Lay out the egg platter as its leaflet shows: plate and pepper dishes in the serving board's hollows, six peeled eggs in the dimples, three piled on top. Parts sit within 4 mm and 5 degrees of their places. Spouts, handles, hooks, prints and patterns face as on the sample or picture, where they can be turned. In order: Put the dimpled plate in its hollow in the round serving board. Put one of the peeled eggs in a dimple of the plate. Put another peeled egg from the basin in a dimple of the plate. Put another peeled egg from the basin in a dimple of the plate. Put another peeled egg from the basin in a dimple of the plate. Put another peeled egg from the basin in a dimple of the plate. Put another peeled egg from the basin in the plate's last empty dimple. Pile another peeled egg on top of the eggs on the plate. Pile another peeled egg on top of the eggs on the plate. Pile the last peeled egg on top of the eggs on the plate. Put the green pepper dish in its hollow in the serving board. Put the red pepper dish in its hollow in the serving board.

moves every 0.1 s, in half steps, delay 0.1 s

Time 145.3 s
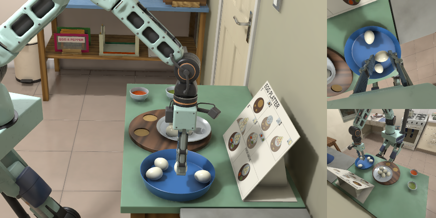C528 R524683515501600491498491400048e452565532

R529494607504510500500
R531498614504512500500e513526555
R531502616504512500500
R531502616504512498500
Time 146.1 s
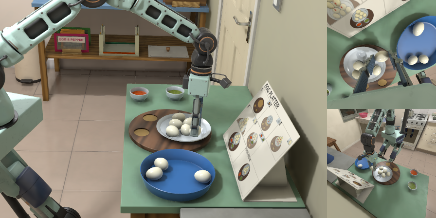C528 R537682561500600496481496402048e457576551

R522508583504506500500
R517514563
R510516539
R505516518
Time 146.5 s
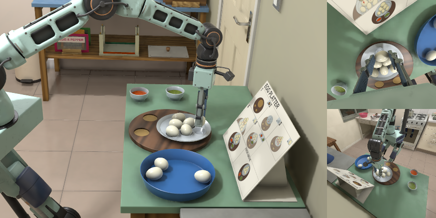C528 R542684578499600497477497403048e461587558

R502510502
R500502500
hold
hold
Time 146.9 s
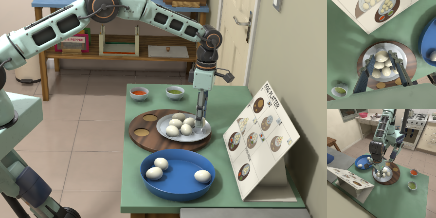C528 R542686579499600497477497403048e462589559

hold
R500508498500502498500
R500518496
R498526496
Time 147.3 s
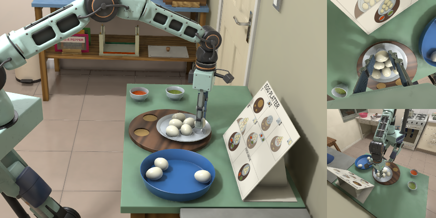C528 R542687578500600498476498403048e462589559

R500526498502500500500
R500520500
R500512500
hold
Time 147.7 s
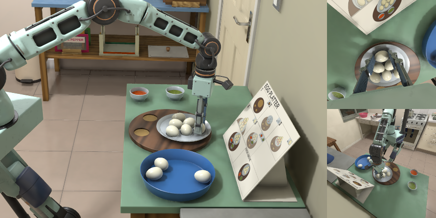C528 R542692578500600499476499403048e463591559

hold
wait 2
R500502498500500500508
hold
R500500500
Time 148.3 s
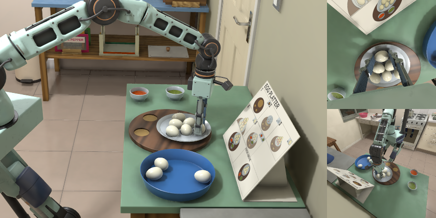C528 R542693578500600499476499403057e463591559

hold
hold
hold
R500494500
R500484500
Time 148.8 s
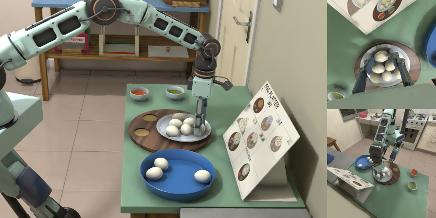C528 R542692578500600499476499403056e463591559

R500468500
R500456496
R499450476
R498454450
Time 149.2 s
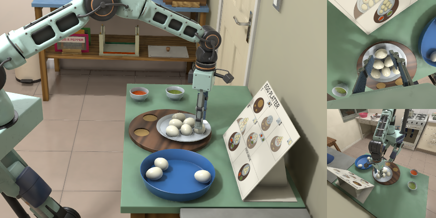C528 R542685577500600499476499403056e461588559

R498470420502504496500
R497488398506506494500
R495496384508506492500
R496500378508506492500
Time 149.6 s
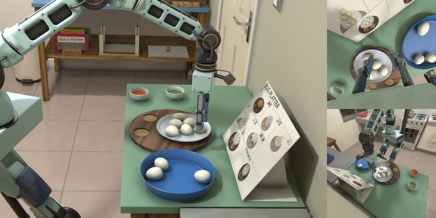C528 R541679555505600502473503404056e457575546

R494500378506508492500
R494502380506508492500
R493506384508508492500e493482442
R495514392506506494500e499492444
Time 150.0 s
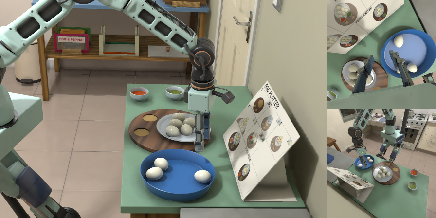C528 R539680532511599507469510406056e455569535

R498526416504504496500e506502452
R499534440e512512466
R499532468500502498500
R499524488
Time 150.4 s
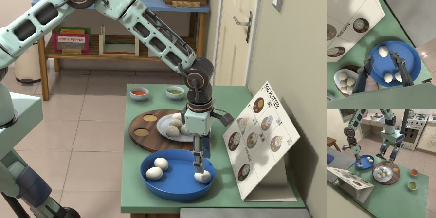C528 R539686515513599510466514407056e456569525

R500512498
hold
hold
hold
hold
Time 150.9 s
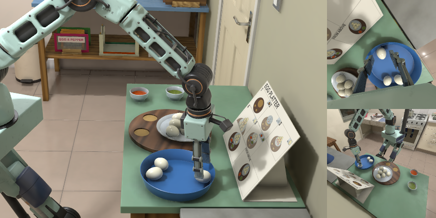C528 R539688514514599510466514407056e457571524

R498500500500500500486
hold
R500500500
hold
hold
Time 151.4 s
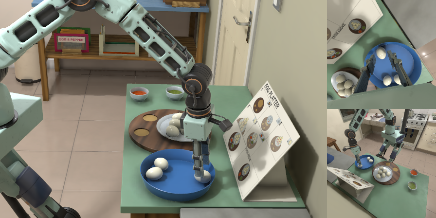C528 R538688514514599510466514407042e457571524

hold
R500504500
R502508500500498500500
R502516502
R502526502500498500500
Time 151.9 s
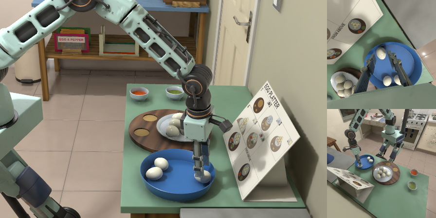C528 R539689514514599510466514407042e458571524

R504530504
R504526502
R502518502
R502510500
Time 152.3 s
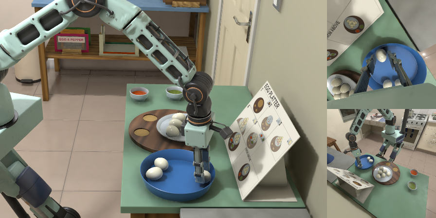C528 R539695515514599510467514407042e460575523

R502506500
hold
hold
hold
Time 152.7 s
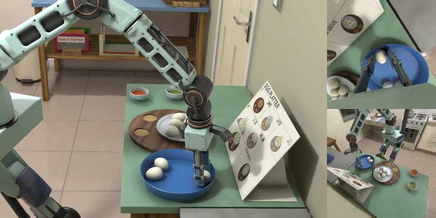C528 R540696515514599510467514407042e461575523

R500500500500500500492
hold
hold
hold
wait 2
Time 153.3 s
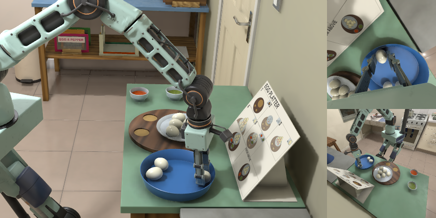C528 R540696515514599510467514407036e461575523

R498494500
R498484500
R496468498
R496456498
R495442512500498502500
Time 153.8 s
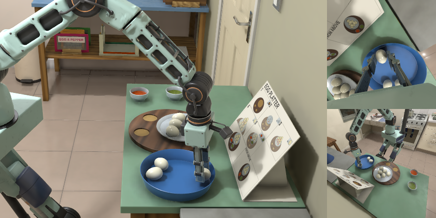C528 R539693515514599510467514407036e459573523

R495436532498496502500
R489442564496488502500
R484454589494478502500
R481472607492470504500
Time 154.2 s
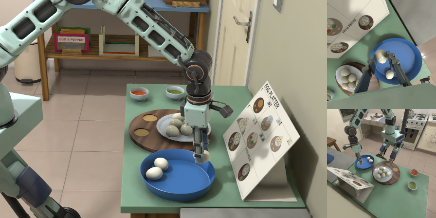C528 R538680522513599509472512405036e454566528

R479486613492466504500
R478494619494466504500
R478498619494466506500
R478500619494466506500
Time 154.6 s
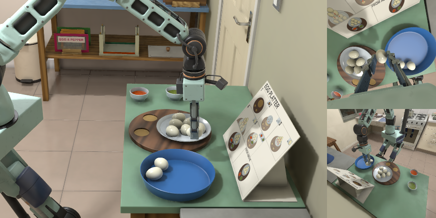C528 R533676547509599506495506400036e450564539

R478502619494466506500
R479500613494468504500
R481502607496472504500
R484506589498480502500
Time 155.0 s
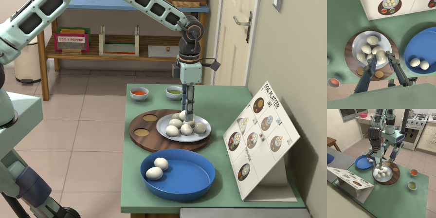C528 R529676576503600501523501403036e450569553

R489512566500490502500
R494516540
R497518518
hold
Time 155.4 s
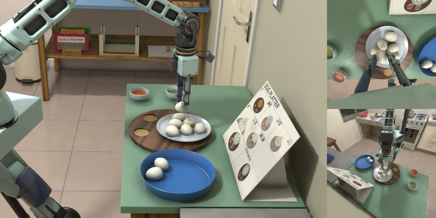C528 R527678588502600501530500404036e451572557

R500502502
hold
hold
hold
R500508498500500498500
